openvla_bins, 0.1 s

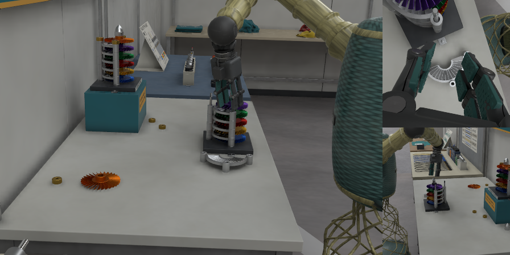R 123 -84 1540, 13 87 48, 76 22 -61, 43. Base. Camera 579, 3 -95 -30

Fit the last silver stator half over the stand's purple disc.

126 140 118 133 109 119 90 128 128 128
